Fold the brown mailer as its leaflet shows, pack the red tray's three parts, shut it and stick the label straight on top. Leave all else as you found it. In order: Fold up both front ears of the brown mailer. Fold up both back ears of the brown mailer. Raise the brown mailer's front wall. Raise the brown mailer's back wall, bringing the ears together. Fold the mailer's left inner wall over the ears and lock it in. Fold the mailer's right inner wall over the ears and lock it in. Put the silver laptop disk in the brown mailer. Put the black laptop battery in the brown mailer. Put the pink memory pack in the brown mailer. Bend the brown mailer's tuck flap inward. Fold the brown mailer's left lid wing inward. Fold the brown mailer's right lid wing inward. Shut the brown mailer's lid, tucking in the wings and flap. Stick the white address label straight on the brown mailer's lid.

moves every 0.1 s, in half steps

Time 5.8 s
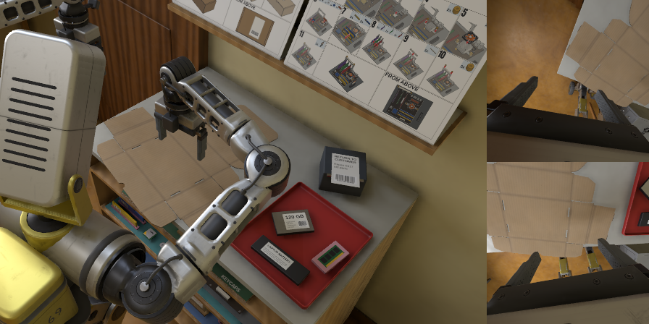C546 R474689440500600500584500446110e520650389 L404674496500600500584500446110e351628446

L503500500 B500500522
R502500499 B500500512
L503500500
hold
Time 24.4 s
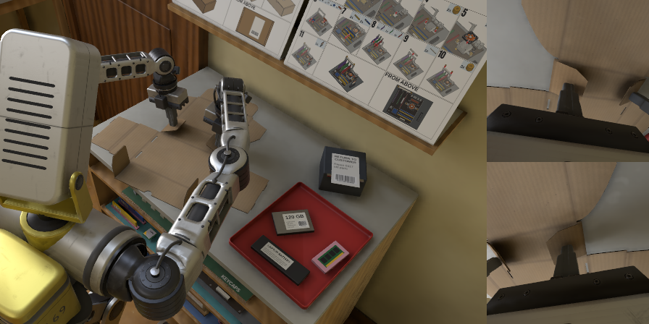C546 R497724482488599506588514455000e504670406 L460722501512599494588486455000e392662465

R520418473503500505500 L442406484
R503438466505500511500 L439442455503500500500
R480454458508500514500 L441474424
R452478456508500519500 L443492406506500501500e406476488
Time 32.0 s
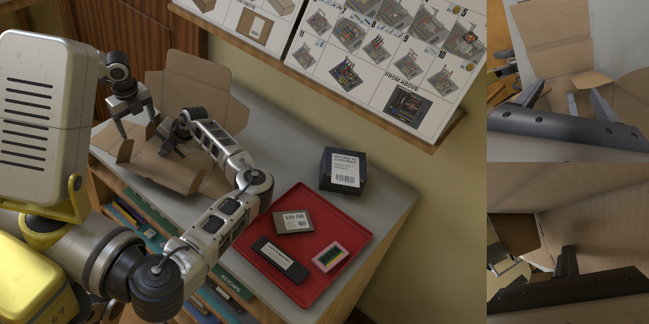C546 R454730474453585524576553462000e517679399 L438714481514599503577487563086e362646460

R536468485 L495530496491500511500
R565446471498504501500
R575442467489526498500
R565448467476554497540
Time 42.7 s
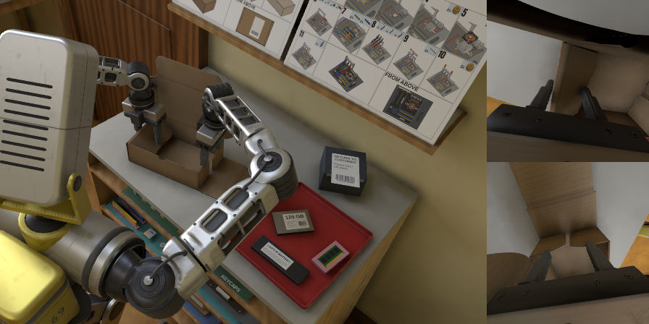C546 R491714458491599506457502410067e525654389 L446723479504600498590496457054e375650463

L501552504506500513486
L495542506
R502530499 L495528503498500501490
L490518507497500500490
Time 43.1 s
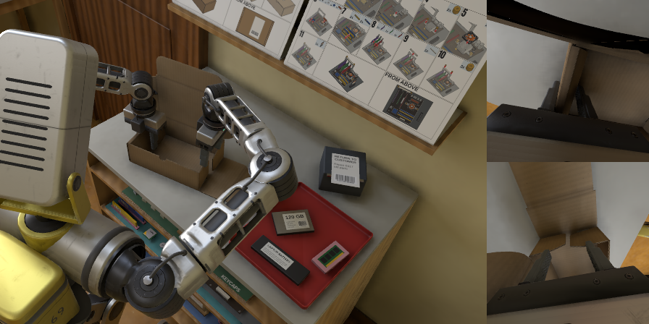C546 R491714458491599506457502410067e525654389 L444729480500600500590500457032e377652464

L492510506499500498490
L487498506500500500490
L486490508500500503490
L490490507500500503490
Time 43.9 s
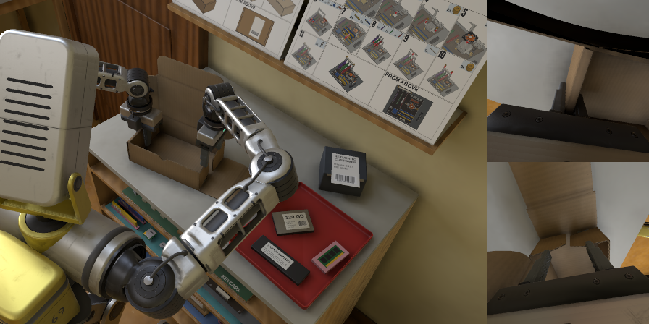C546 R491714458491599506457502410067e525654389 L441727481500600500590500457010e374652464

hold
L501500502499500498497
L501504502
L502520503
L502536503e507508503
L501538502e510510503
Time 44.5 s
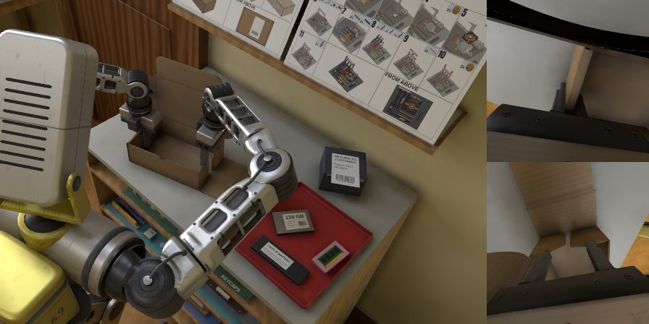C546 R491714458491599506457502410067e525654389 L441729481500600500590500457010e375652464

L501542502
L501530502
L502514499497500502512
L502504499
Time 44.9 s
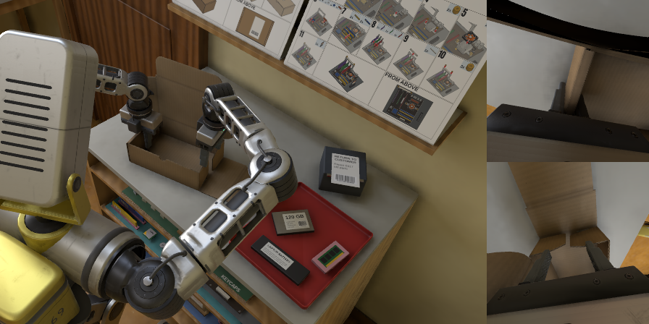C546 R491714458491599506457502410067e525654389 L441730481501600501590500457012e375653464

L501488502
L501454502
L501422502
L500410503503500508500e506454484
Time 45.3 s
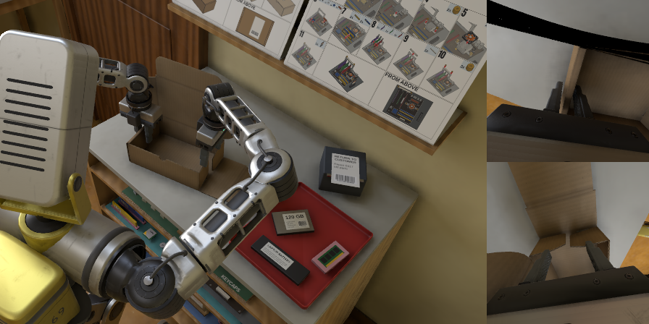C546 R491714458491599506457501410067e525654389 L441721481500600500590500457022e374649463

L496420505507500517500
L491454509508500519500
L484492512505500514500
L487516509501500509500
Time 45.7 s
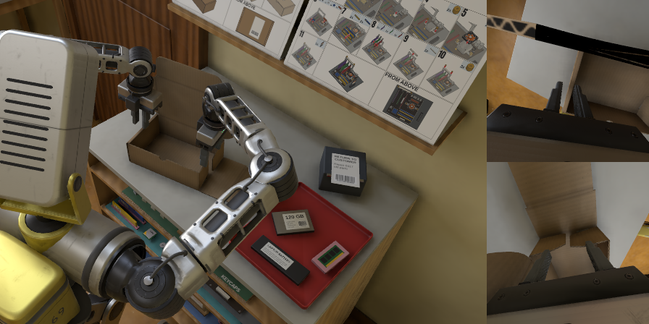C546 R491714458491599506457501410067e525654389 L439710482489599505590512457022e377643460

L496526505
L502532503
L501534502500500500500
L500534503
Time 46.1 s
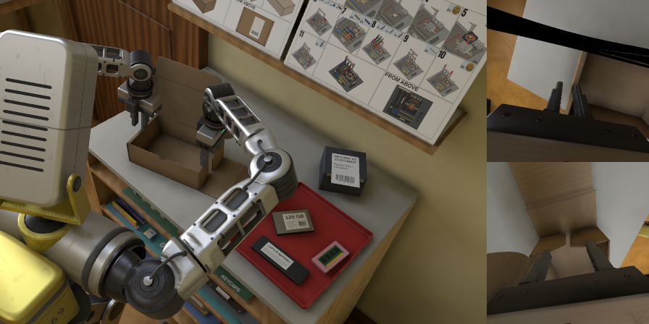C546 R491714458491599506457502410067e525654389 L439712482489599506590513457021e377644461

L500534503
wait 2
R500514503498500501500 L500528503
R500496503500498500500 L500524503
R511480488500494500500
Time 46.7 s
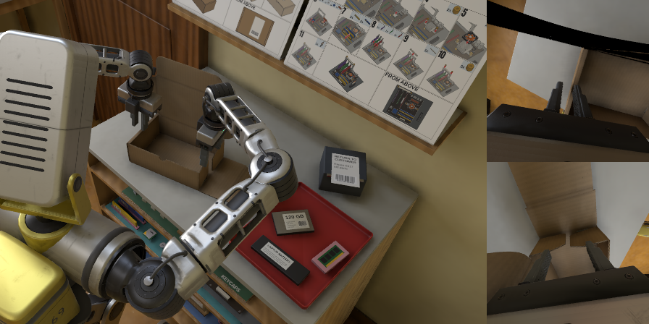C546 R491714458491599506457502410068e525654389 L439712482488599506590513457021e377644461

R530466469500484500460
R543476464500466497460
R546492468499448496460
R545502470499440496471
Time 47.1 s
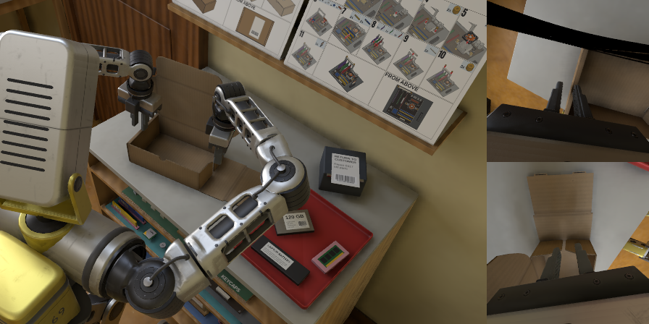C546 R499708451491600505480503402028e531653382 L439712482488599506590513457021e377644461

R547504469499438496500
R549510473501438494500
R548516478501438494500
R549522483499438496500e517510478
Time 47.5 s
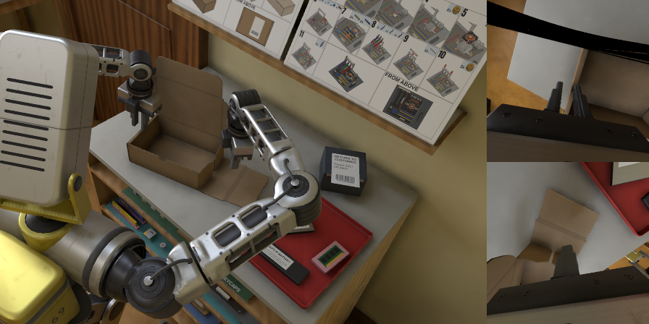C546 R508709445494600502520504402000e536656376 L439712482488599506590513457021e377644461

R548528488499438496500
R547532491499438496500
R547532491499438496500
R547530491501438494500
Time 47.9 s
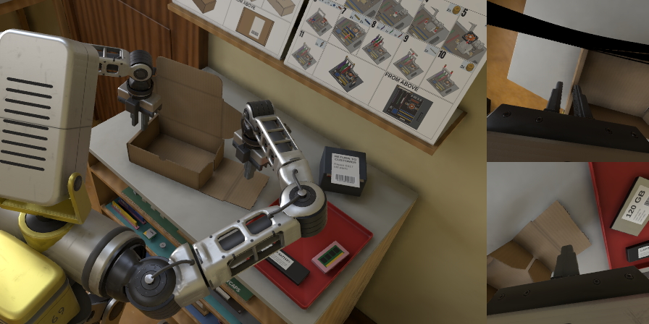C546 R519716441497600500567502425000e539659372 L439712482488599506590513457021e377644461

R547532491501440494500
R552536490500450497500
R554536489500466497500
R537526493499482498500
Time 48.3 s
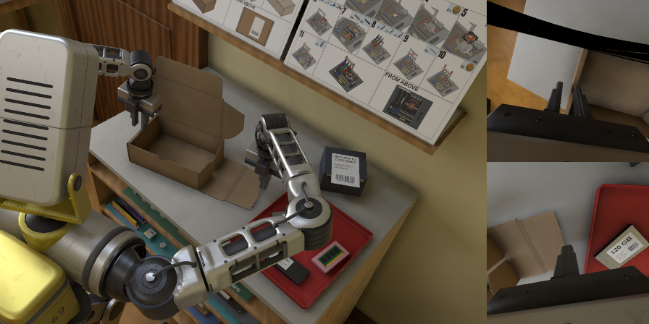C546 R530723439500600500589500454000e542663368 L439712482488599506590513457021e377644461

R516512498500492500500
R504504502500498500500
R501502502
hold
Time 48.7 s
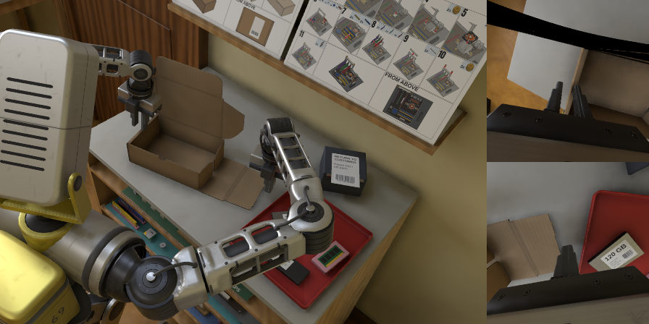C546 R532724438500600500590500457000e542664367 L439712482488599506590513457021e377644461

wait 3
R501502502
hold
hold
R501502502
hold
R495500503
R471484518
R444468532e478474538
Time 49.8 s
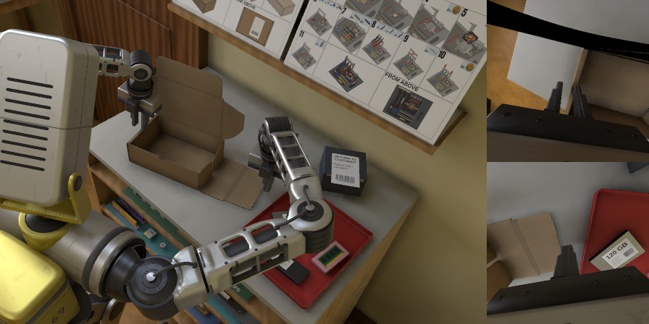C546 R529722439500600500590500457000e542663369 L439712482488599506590513457021e377644461

R427472539e472476547
R421488541
R421506541500498500500
R421518541
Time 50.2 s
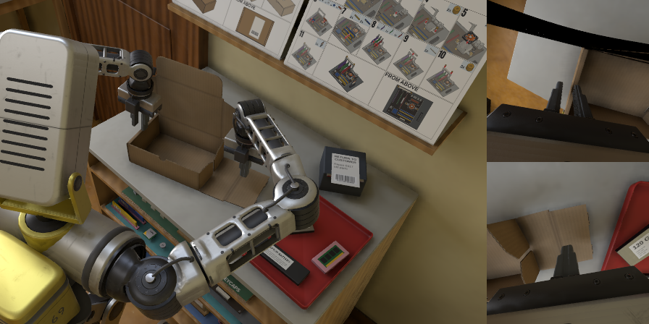C546 R513719447500600500591500457000e535660379 L439712482488599506590513457021e377644461

R420524539
R422522538
R437514532
R452508526
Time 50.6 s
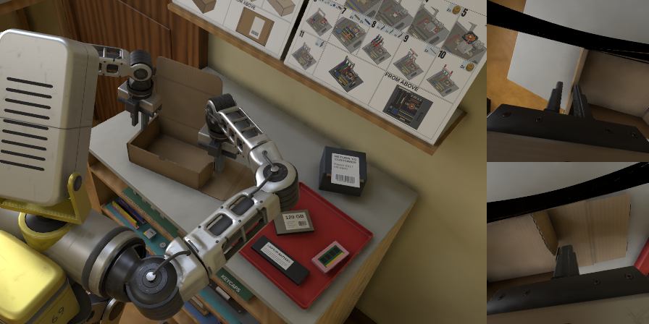C546 R497723455501600500591500458000e527662390 L439712482488599506590513457021e377644461

R459504522
R468502517
R514496495
R562492473e538488461
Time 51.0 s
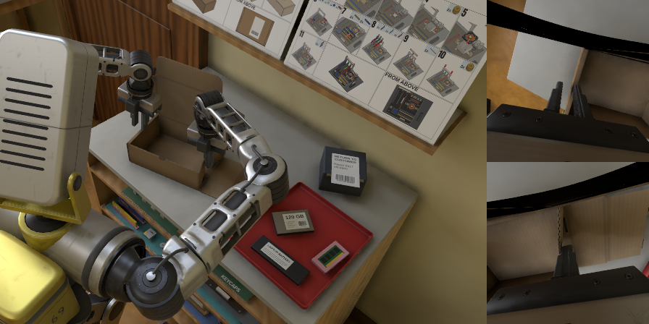C546 R492722457501600500591500458000e524662393 L439712482488599506590513457021e377644461

R585490464
R585490464
R583490466
R581492465
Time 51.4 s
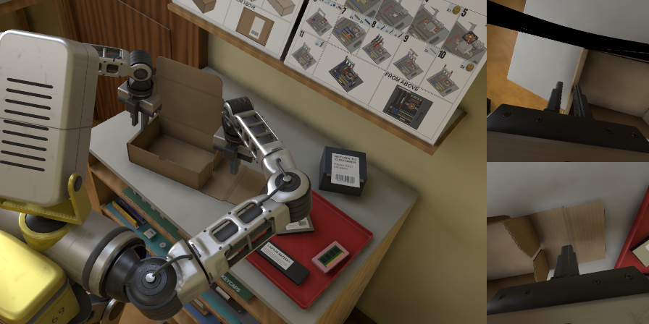C546 R508720450500600501591500458000e534661381 L439712482488599506590513457021e377644461

R581496465
R581504465
R576522469
R565534474
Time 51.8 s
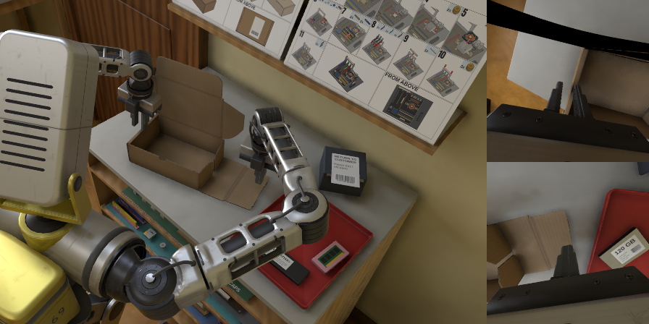C546 R527721441500600501591500458000e541662370 L439712482488599506590513457021e377644461

R540528484
R518514495
hold
hold
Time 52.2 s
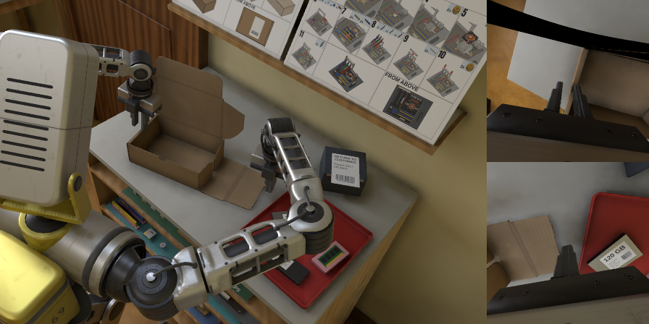C546 R533724439500600501591500458000e542664367 L439712482488599506590513457021e377644461

hold
R498526501
R498548501e501514504
R498544504498494501500e499512506
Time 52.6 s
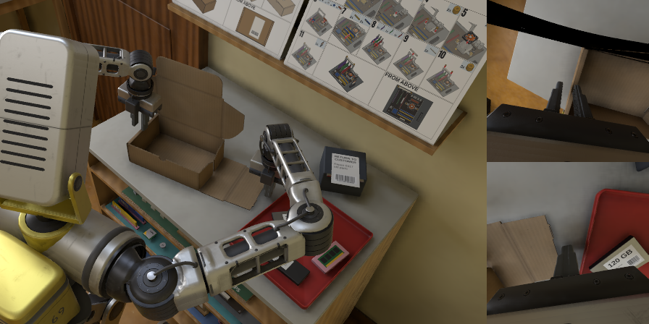C546 R532730438500600500591500458000e542666368 L439712482488599506590513457021e377644461

R493524507498486501500e497508510
R489510508e496500508
R487506509502496499500e498502504
R489504508514498495500e507500483
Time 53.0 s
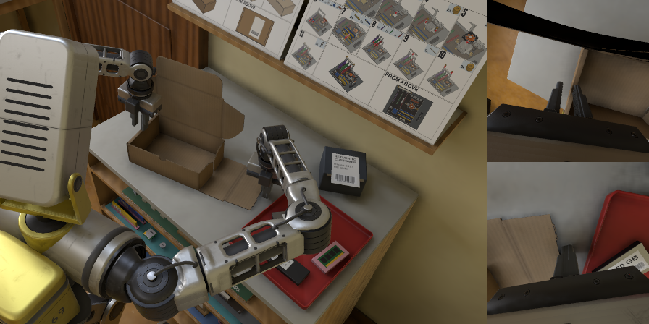C546 R531731439502600502593499464000e542667369 L439712482488599506590513457021e377644461

R493502505527498490500
R495502503535502490500
R496500505535504495500
R495496503527506508500
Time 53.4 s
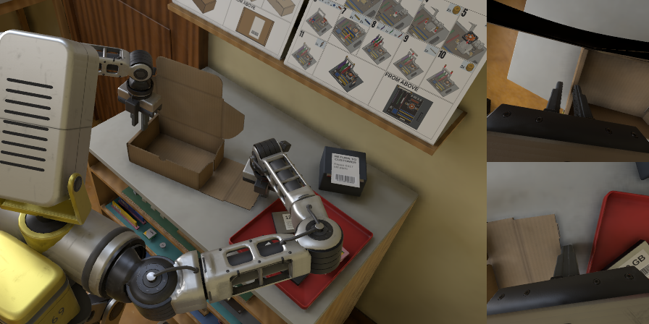C546 R530731440507596526593503463000e546667359 L439712482488599506590513457021e377644461

R493492505518510522500
R496488505511508534500
R496486505511504536500
R495486503509502537500
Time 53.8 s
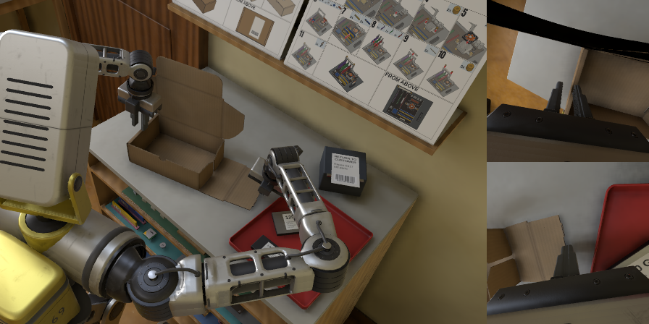C546 R529728440486593535587528460000e548670351 L439712482488599506590513457021e377644461

R493484505507498537500
R493486505503494539500
R492486506500492539500
R490488507495490535500
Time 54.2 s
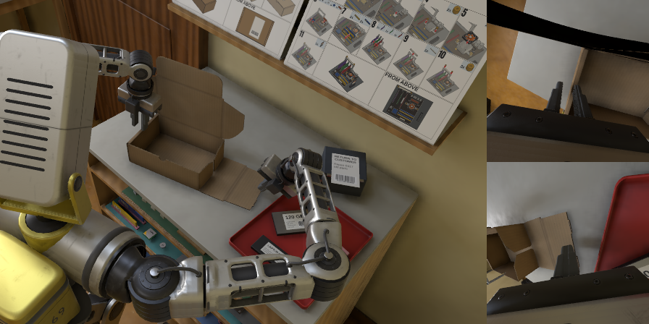C546 R527724441459584536577553464000e548674349 L439712482488599506590513457021e377644461

R485488510490486527500
R479488512485488513500
R472484515484492499500
R464470518487494492500e488468542
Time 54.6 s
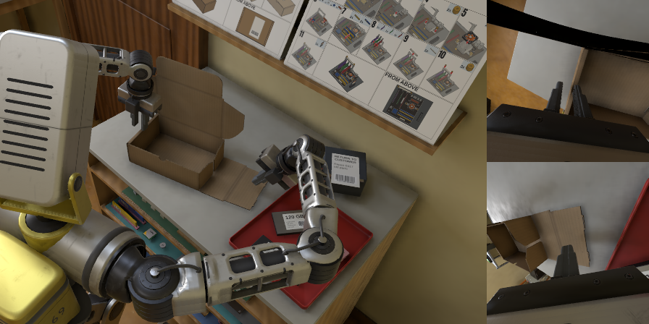C546 R523721443450583525575556465000e546674357 L439712482488599506590513457021e377644461

R459456522491498487500
R452450526493500483500 L500524503
R448456527491500480520
R446466528489500478500
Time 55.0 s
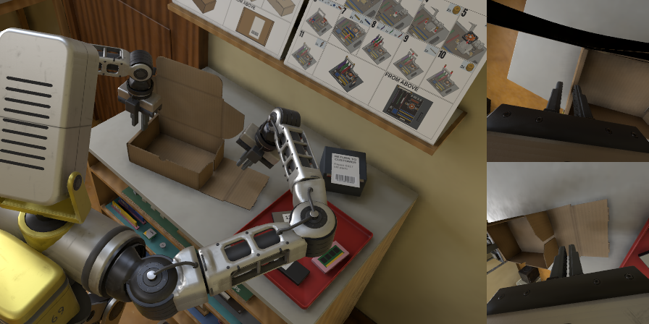C546 R511710448463591518583542462019e543665366 L439712482488599506590513457021e377643461

R450478526491500480540
R456492524492500486530
R463504521493500490534
R468516520495500489500
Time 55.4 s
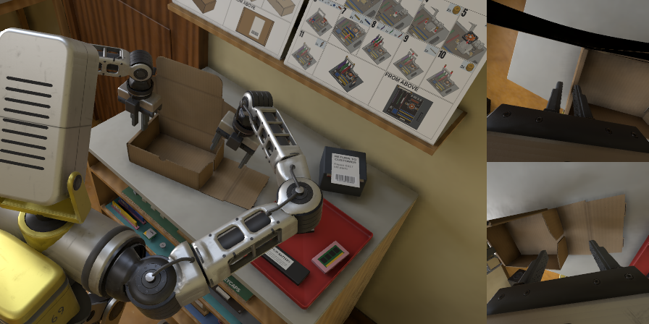C546 R502708452472595513586531460079e537660376 L439712482488599506590513457021e377643461

R467524519495500489500e476492532
R459530522e476496532
R456534524498500497486
R460536523494500487500
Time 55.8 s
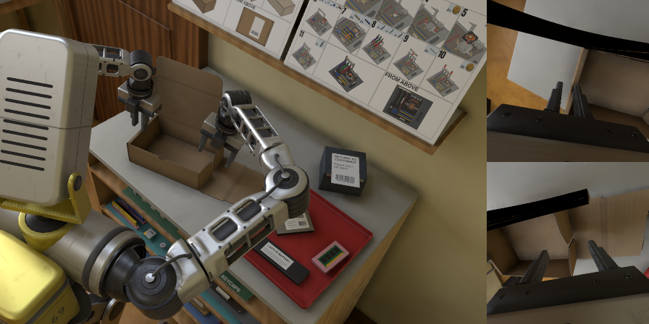C546 R493714457478597510588524459066e532659384 L439712482488599506590513457021e377644461

R468538517489500478485
R479540512489500474500
R490544507489500474494
R498550504492500481500
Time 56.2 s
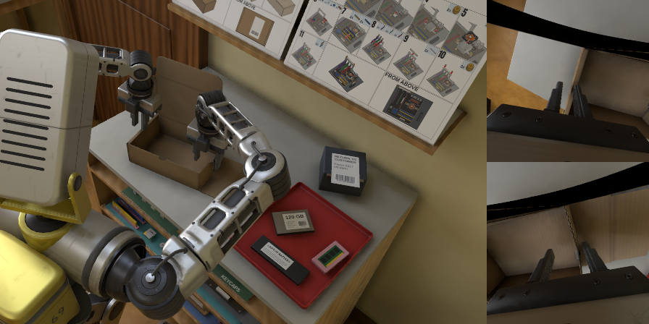C546 R489723459497600502591503458055e522659393 L439712482488599506590513457021e377644461

R503550500495500489486
R509538499
R510520498499500498484
R514510495
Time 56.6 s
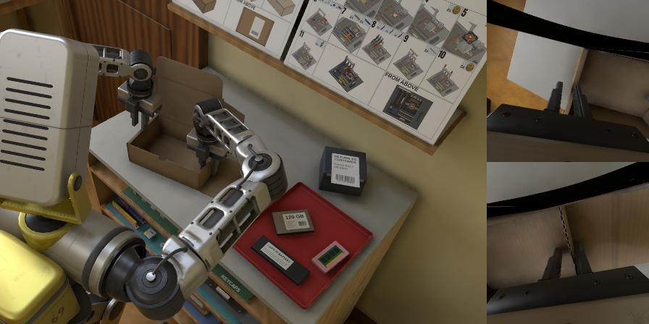C546 R490729458500600500591500458025e521662395 L439712482488599506590513457021e377644461

R515502497
R515492497
R512482496500500500484
R509486499
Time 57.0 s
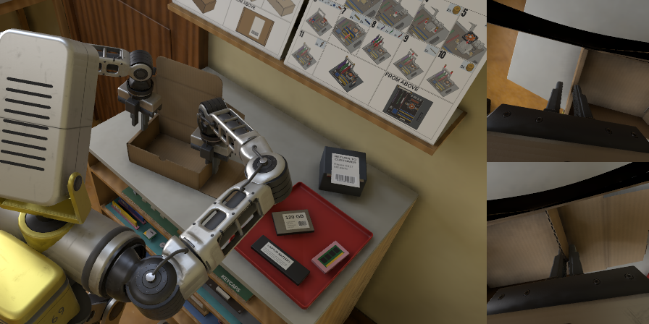C546 R493728457500600500591500458007e523661393 L439712482488599506590513457021e377644461

hold
R500502503
R500506503
R500522503
R501538502
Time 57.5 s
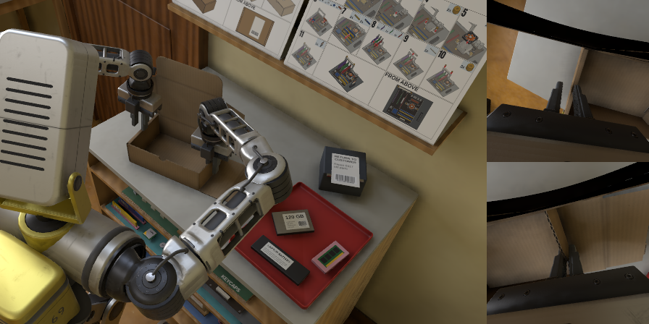C546 R493728457500600500591500458007e523661393 L439712482488599506590513457021e377644461

R501538502
R501526502
R501518502498500501500
R501508502498500501515
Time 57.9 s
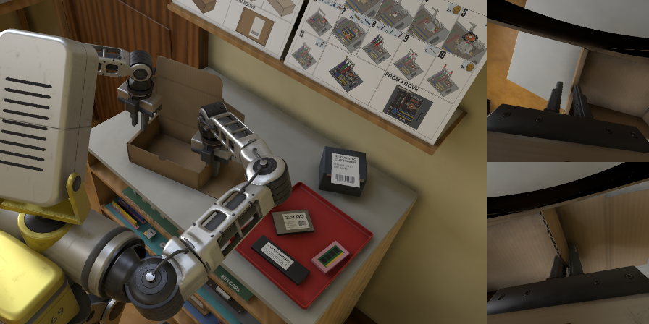C546 R493731457500600501591500458007e524663393 L439712482488599506590513457021e377644461

R501500502
R501488502
R500454503e497470495
R500420503499500498500
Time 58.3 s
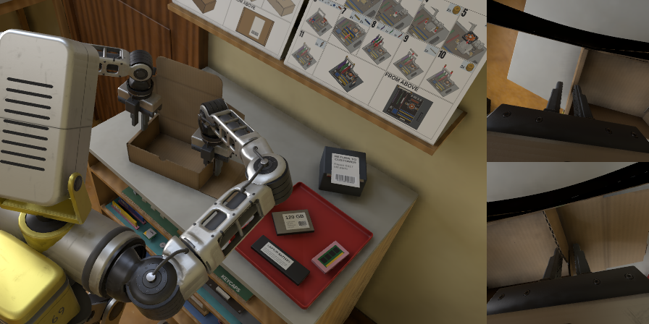C546 R493726457500600500591500458022e523660393 L439712482488599506590513457021e377644461

R501410502496500491500
R506420501491500484500
R513454498491500484500
R518490495494500487500
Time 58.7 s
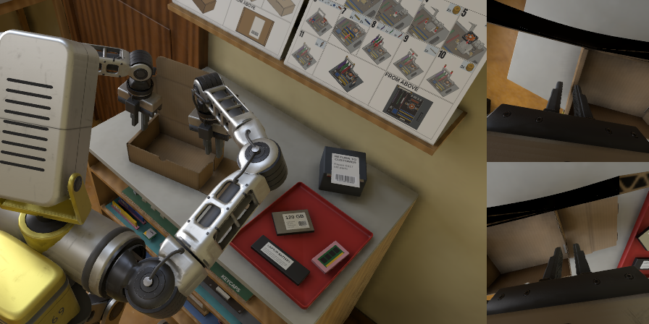C546 R494710456509600496590490458022e519651393 L439712482488599506590513457021e377644461

R515514497494500492500
R506526501498500497500
R501532502
R501530502
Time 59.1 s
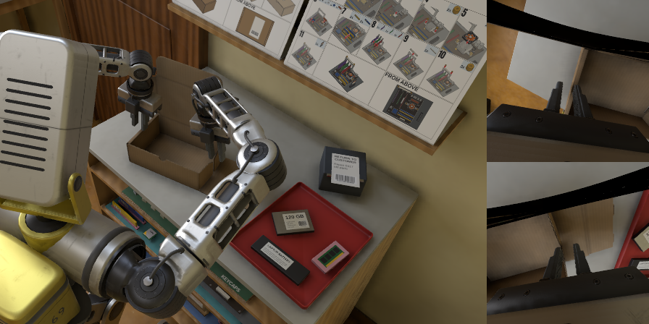C546 R496714455513599494590486458022e519653394 L439712482488599506590513457021e377644461

R501518502
hold
hold
R500504503
R509490499
